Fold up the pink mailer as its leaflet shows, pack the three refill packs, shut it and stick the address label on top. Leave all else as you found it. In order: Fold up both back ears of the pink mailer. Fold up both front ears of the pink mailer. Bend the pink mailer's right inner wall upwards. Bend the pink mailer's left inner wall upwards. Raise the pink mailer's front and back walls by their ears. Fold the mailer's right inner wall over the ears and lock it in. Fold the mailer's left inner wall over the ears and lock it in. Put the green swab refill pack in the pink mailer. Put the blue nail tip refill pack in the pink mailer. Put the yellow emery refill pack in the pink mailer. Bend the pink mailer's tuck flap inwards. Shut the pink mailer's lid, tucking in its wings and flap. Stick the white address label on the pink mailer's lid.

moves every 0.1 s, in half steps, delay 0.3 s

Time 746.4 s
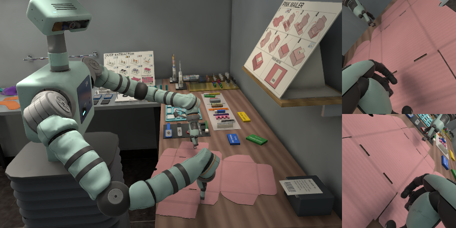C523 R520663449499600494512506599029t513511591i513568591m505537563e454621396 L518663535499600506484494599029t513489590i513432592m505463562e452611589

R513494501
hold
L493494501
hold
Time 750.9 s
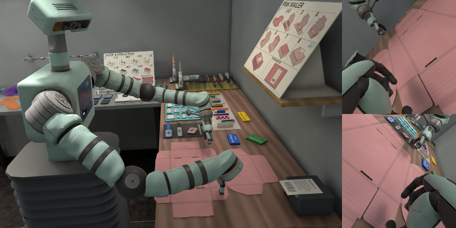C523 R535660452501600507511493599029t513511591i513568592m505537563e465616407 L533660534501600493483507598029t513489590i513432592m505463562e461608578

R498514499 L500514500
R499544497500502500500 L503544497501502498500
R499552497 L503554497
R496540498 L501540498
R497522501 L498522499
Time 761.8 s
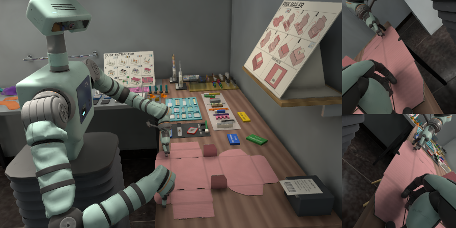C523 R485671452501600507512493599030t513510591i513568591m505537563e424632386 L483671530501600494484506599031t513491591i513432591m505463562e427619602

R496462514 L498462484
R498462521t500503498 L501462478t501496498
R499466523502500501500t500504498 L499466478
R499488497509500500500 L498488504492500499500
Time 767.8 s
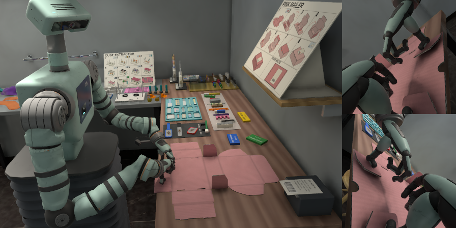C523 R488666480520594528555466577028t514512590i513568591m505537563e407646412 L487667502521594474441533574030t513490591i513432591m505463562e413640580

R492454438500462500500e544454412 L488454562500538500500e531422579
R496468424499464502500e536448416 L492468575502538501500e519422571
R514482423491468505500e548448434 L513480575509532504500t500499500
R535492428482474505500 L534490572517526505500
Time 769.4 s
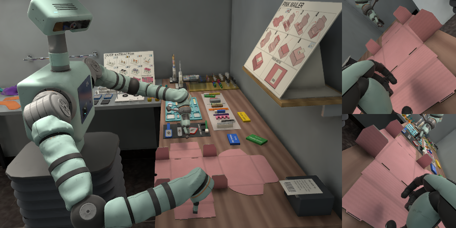C523 R511660432500600507512493599029t513511590i513568591m505537563e442620382 L508660551501600493484507598029t513489591i513432591m505463562e439608603

R504550500 L495550496
R500532500 L498532499
R497518501 L499516497
R496508505 L498508495
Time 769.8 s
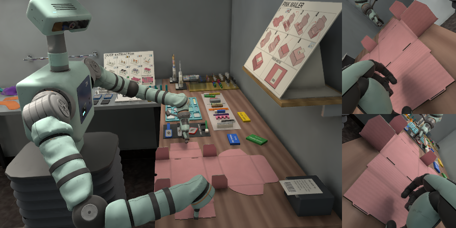C523 R511668432500600508511492599029t513511590i513568591m505537563e442623385 L507668551501600493482507598029t513489591i513432591m505463562e438611602

R497504507 L497504492
R498504510 L498502488
R500502511t501500500 L499502487
R500502511 L500500489
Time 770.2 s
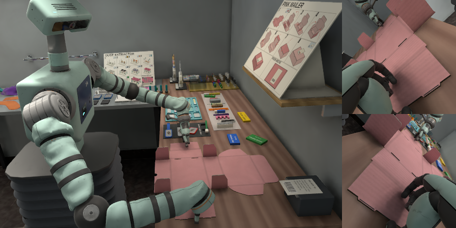C523 R511671432501600507511493599029t512511590i513568591m505537563e441625387 L507671550501600493482507598029t512489591i513432591m505463562e438613600

R498496510 L500496491
R499488508 L499488493
R499478508507500499500 L498478495494500499500t500498499
R497470507512500498500t501503499 L496470494488500497500
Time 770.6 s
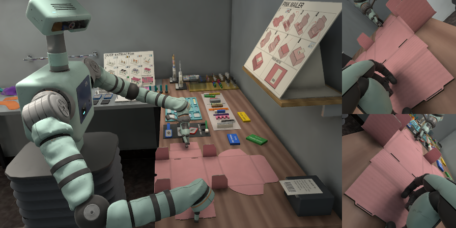C523 R511671434501600506511494599030t512509591i513568591m505537563e442625388 L507671548501600494482506598030t512490591i513432591m505463562e439614599

R494466508516500498500t501504499 L496466489485500495500t501496498
R494462513520500498500 L497462486480500496500
R497460518522500499500t501505498 L498460480477500497500t502495498
R499462523522500499500t501506498 L498462475477500497500
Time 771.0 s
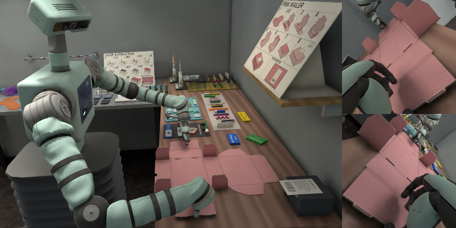C523 R511667434501599512511488599032t513508592i513568591m505537563e441624387 L507667548503599488482512598032t512492592i513432591m505463562e438613601

R499468528520500498500t501506497 L499470471479500498500t502494497
R498478525516500498500t501506498 L500480476486500498500
R499494502502500501500 L498494499499500502500t501496498
R502506475488500502500 L498504514514500504500
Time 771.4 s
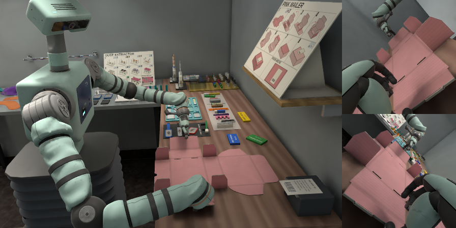C523 R511659437503596526510473596030t513510591i513568591m505537563e440624386 L507659545505596474483526595030t512490591i513432591m505463562e436613602

R501520461487500501500t500499500 L501498468524500504500t500501500
R498534464491500500500t499497501 L500494404528500506500t500503501
R498544475496500500500 L500506378526500505500t500504501
R499546487496500500500t499497501 L503520377521500502500
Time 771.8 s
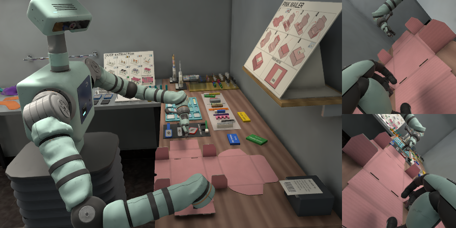C523 R512658436503597525510475596025t514515589i513568591m505537563e440623385 L507658544504598478483522596025t514485589i513432591m505463562e436612602

R499528497 L503534382514500502500
R497506501t500499500 L502542394511500500500
L499526436506500501500
R497496501 L495506481
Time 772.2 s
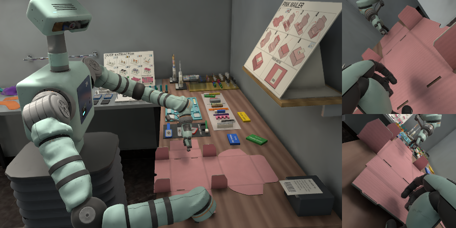C523 R512668431502598521510479597029t513511590i513568591m505537563e440624386 L508661519501600496482504598028t513488590i513432591m505463562e449611592

hold
hold
hold
hold
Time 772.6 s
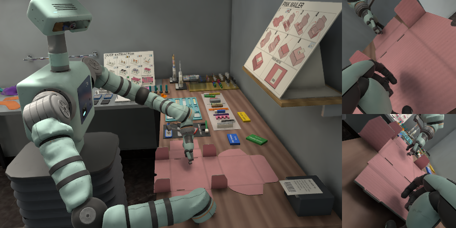C523 R512669431502598520510479597029t513511591i513568591m505537563e440625386 L508666507500600501482499598029t513489590i513432591m505463562e455614581

L500498500
R500496500
hold
hold
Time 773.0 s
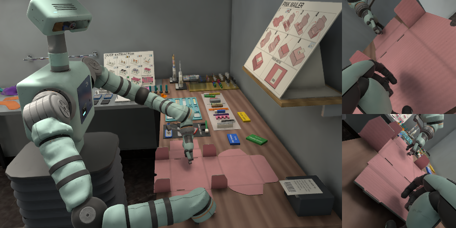C523 R512669431502598520510480597029t513511590i513568591m505537563e440625386 L508667507500600500482500598029t513489590i513432591m505463562e455614581

hold
R498502504 L497514501
R497508507503500499500 L497530503
R497504518507500499500 L497528503
R496498529512500498500 L497516501
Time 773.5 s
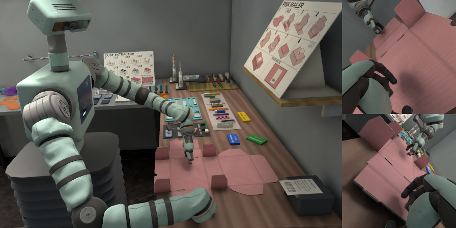C523 R512669431502598520510479597029t513511590i513568591m505537563e440625386 L509667507500600500482500598029t513489590i513432591m505463562e455614581

R495494531512500498500 L497508501
R498492525513500499500
R500480515518500499500 Lt500501500
R500466509520500498500 Lt499501500
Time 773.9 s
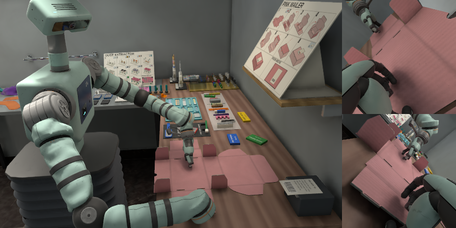C523 R511670435503597525510474596029t513511590i513568591m505537563e440627388 L508671507500600500482500598028t513489590i513433591m505463562e454617579

R500448511523500497500
R498434519523500497500
R496426533516500498500
R496426549511500500500 Li500499501
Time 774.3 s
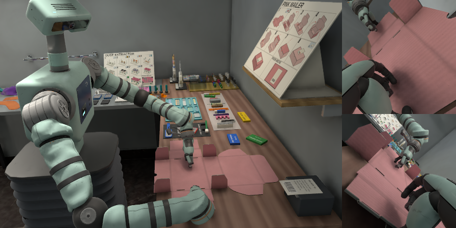C523 R511666439504593537510462592029t513511591i513568591m505537563e439628390 L508671507500600500482500598028t513489590i513433591m505463562e454617579

R497432562e512502512
R497442573503498499500
R497456577t499501500
R497468577
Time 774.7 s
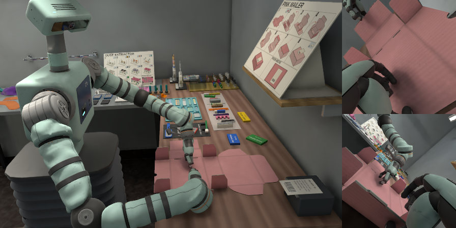C523 R511651446505587549510451587029t513511591i513568591m505537563e439627389 L508671507500600500482500598029t513489590i513433591m505463562e454617579

R497478573 Li500499502
R497488566t500501500
R497496558
R497496547500500500500
